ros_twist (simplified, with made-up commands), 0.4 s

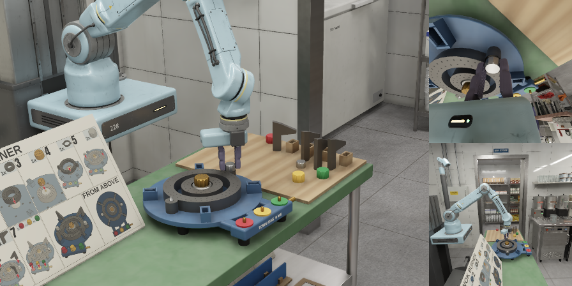R 592 -49 79, 0 0 -100, 66 75 0, 25. Base. Camera 1540 -1277 746, -59 72 -37, 78 62 -4

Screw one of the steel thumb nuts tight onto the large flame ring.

twist: {linear: {x: 0.008, y: -0.023, z: 0.000}, angular: {x: 0.00, y: 0.00, z: -2.05}}
gripper: {position: 0.000}
cmd_vel: {linear: {x: 0.000, y: 0.000}, angular: {z: 0.000}}
